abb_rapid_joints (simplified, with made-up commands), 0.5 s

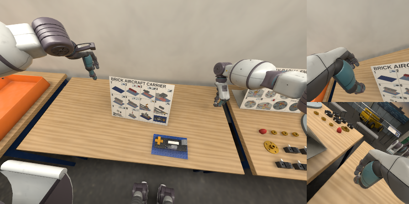R joints 92 41 -106 64 -80 99 13, 674 -410 65, 0 0 -100, -99 -16 0, 3, tips 22 45 152, 30 68 154, 5 69 155. L joints 121 79 -108 129 55 -75 76, 589 386 350, 0 0 -100, -93 -36 0, 69, tips 21 -13 153, 30 -103 155, 6 -102 154. Torso joints 529. Base. Camera 149 9 735, 58 7 -81, 12 -99 0
T_ROB_R: MoveAbsJ [92.2,40.7,-106.0,63.7,-79.6,99.3,13.4], v10, fine, tool0;
T_ROB_R: g_MoveTo 3.4;
T_ROB_R: Set_thumb [21.8,44.7,152.2];
T_ROB_R: Set_index [29.9,68.0,154.1];
T_ROB_R: Set_middle [5.3,69.1,154.8];
T_ROB_L: MoveAbsJ [120.9,79.1,-108.2,128.8,54.5,-74.9,76.3], v10, fine, tool0;
T_ROB_L: g_MoveTo 68.6;
T_ROB_L: Set_thumb [21.3,-13.2,153.2];
T_ROB_L: Set_index [30.0,-102.6,154.7];
T_ROB_L: Set_middle [5.7,-102.0,154.4];
Set_torso [529.2];
Set_base [0.0,0.0,0.0];

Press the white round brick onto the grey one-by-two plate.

T_ROB_R: MoveAbsJ [94.5,47.6,-104.1,85.1,-74.3,99.1,32.2], v300, fine, tool0;
T_ROB_R: g_MoveTo 0.0;
T_ROB_R: Set_thumb [22.9,59.7,147.2];
T_ROB_R: Set_index [28.9,58.9,151.1];
T_ROB_R: Set_middle [6.5,61.0,150.9];
T_ROB_L: MoveAbsJ [121.0,79.1,-108.1,128.8,54.5,-75.0,76.3], v10, fine, tool0;
T_ROB_L: g_MoveTo 68.3;
T_ROB_L: Set_thumb [21.5,-13.5,153.2];
T_ROB_L: Set_middle [5.7,-101.7,154.4];
Set_base [0.1,0.1,0.0];
